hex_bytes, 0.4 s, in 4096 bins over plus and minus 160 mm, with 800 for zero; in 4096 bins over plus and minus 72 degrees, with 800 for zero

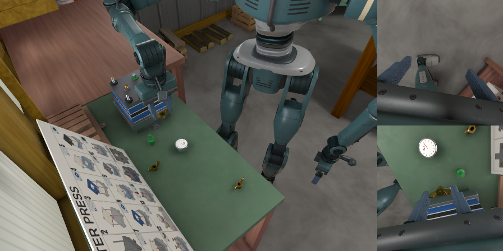R -124 558 547, 0 100 0, -84 0 -54, 43. L 521 1037 582, 0 100 1, -61 1 -80, 110. Camera 1533, -5 75 65, 100 7 0

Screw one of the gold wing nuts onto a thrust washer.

76D9644D48008059D0B35800800800800800800000
